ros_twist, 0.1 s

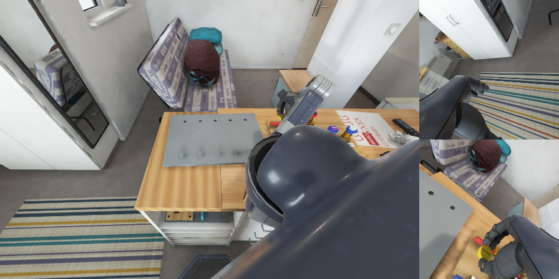R 264 -715 1066, 0 0 -100, 73 -69 0, 21, tips 15 28 124, 23 64 125, 6 64 126, -10 43 56, -22 42 51. L 422 329 1065, 0 0 -100, -100 0 0, 96, tips 15 12 123, 21 -106 124, 4 -106 125, -13 -107 122, -28 -104 102. Base. Head -45 48. Camera 88 -56 1549, 47 -47 -74, -71 -71 0

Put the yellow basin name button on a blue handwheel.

right_twist: {linear: {x: -0.200, y: -0.115, z: 0.039}, angular: {x: 0.01, y: 0.00, z: -0.07}}
right_gripper: {position: 0.006}
right_thumb: {thumb_x: 0.000, thumb_y: 0.000, thumb_z: 0.000}
right_index: {index_x: 0.000, index_y: 0.000, index_z: 0.000}
right_middle: {middle_x: 0.000, middle_y: 0.000, middle_z: 0.000}
right_ring: {ring_x: 0.000, ring_y: 0.000, ring_z: 0.000}
right_little: {little_x: 0.000, little_y: 0.000, little_z: 0.000}
left_twist: {linear: {x: -0.001, y: -0.003, z: 0.001}, angular: {x: 0.00, y: 0.00, z: 0.00}}
left_gripper: {position: 0.096}
left_thumb: {thumb_x: 0.000, thumb_y: 0.000, thumb_z: 0.000}
left_index: {index_x: 0.000, index_y: 0.000, index_z: 0.000}
left_middle: {middle_x: 0.000, middle_y: 0.000, middle_z: 0.000}
left_ring: {ring_x: 0.000, ring_y: 0.000, ring_z: 0.000}
left_little: {little_x: 0.000, little_y: 0.000, little_z: 0.000}
cmd_vel: {linear: {x: 0.000, y: 0.000}, angular: {z: 0.00}}
head: {pan: 0.00, tilt: 0.00}
